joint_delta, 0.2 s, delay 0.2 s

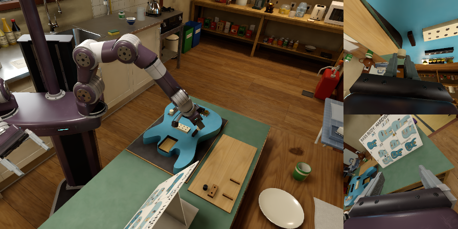R joints -18 -12 44 124 -52 -43 -133, 378 43 1089, 48 72 -49, 64 -68 -37, 94. L joints 73 9 54 76 -61 21 87, 138 681 993, -16 55 -82, -96 -28 -1, 21. Torso joints 737. Base. Camera 921 383 1684, -77 16 -61, 15 99 6

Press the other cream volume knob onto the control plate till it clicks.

R499500500500501501499500 L613407559550470491524479 B500500500
